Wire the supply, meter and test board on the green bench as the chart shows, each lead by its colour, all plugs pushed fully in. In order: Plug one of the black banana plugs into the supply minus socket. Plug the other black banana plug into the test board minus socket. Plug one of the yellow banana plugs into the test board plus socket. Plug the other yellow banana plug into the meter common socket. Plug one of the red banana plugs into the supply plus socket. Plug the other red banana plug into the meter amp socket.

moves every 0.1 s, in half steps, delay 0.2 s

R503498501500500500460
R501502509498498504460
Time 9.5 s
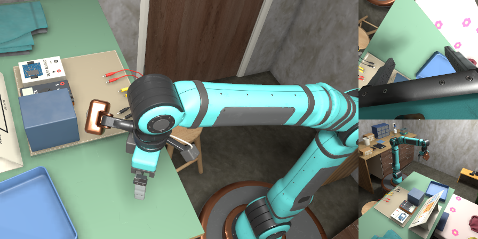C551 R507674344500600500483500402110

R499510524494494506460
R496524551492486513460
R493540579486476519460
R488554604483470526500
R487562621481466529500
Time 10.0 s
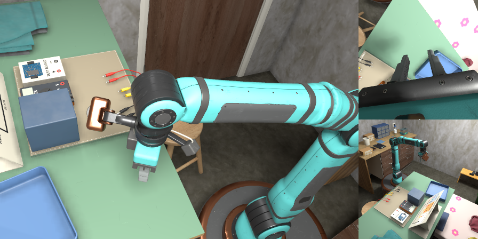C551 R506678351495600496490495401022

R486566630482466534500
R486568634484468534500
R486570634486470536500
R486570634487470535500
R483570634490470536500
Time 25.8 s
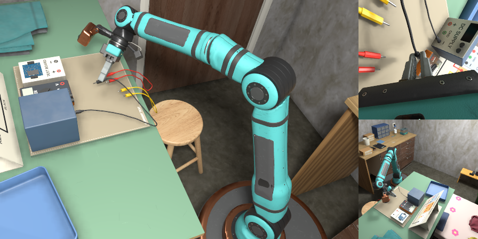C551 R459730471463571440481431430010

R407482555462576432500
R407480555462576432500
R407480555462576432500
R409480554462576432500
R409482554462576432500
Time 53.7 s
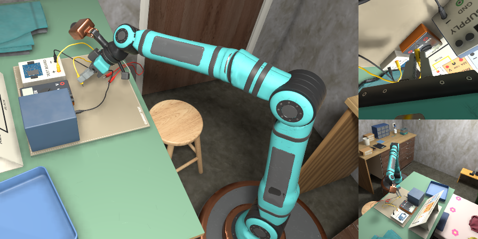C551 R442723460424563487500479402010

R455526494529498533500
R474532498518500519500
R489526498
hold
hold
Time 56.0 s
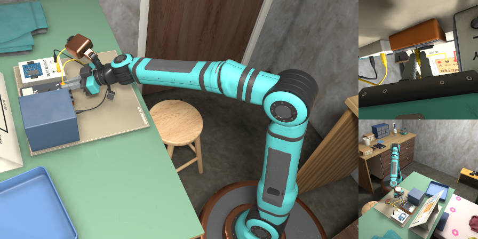C551 R432733459410543496505500400010

R501498497501500497500
hold
hold
hold
hold
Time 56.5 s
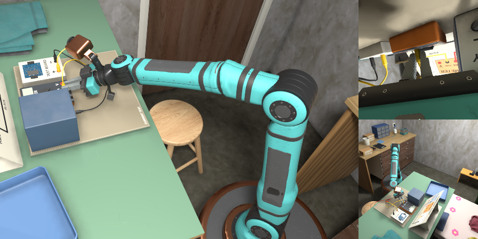C551 R432733459410543496505500400010

hold
R502496496499498498500
R502494496
hold
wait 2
R502494496500500500512
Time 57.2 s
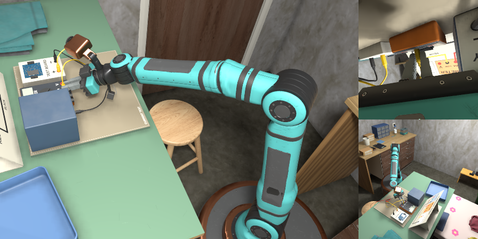C551 R432733459410544495505500400010

hold
hold
hold
R504496499
R509492499
R520488501
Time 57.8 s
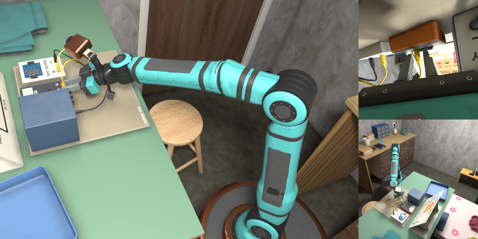C551 R432733458410544495506500400022

R534482501502498499500
R558476512506488494500
R585470527511470483500
R604474551517446472495
R609484569523426463500
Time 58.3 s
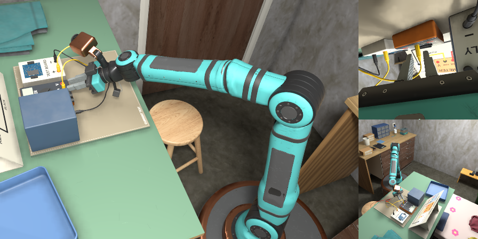C551 R440730460412547491511502401022

R609496584524410460500
R608504594519402461500
R605508593513402465500
R599512588507408471500
R578518566503426479500
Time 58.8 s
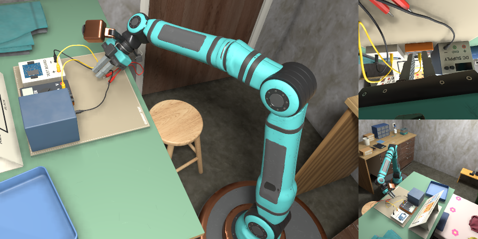C551 R462728477444570456567507426017

R549526542501450487500
R524524518
R511514505
R504504499499496498500
R502500499
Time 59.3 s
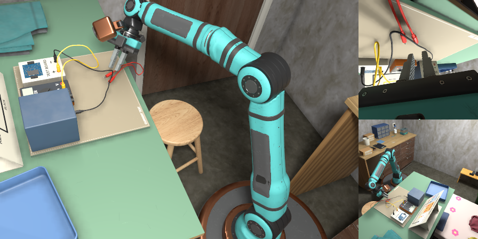C551 R472733486469575442588501453017

hold
hold
R508500509
R513506520
R519514528
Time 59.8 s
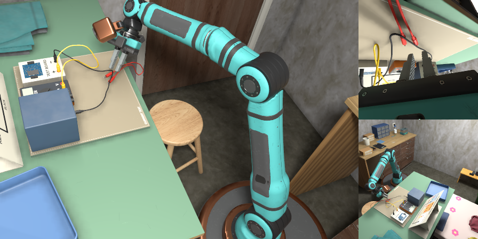C551 R472734487470575441589500454017

R519522528498500501500
R516528523
R511532517
R507532507
R504530502
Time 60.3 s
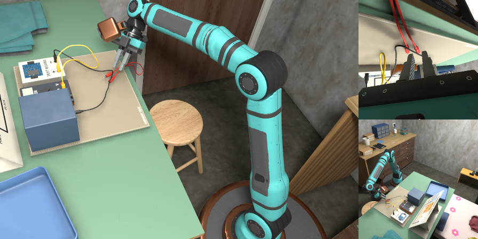C551 R475739493469574440589500454017

R502522499
R502516499
R502508499
hold
R502500499
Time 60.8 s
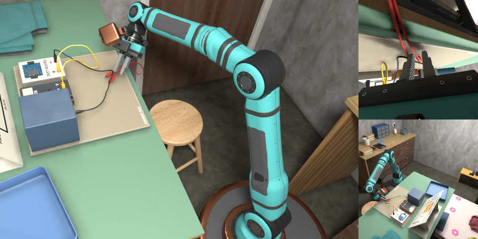C551 R476744493469574440589500454017

R501498497500500500483
hold
hold
hold
hold
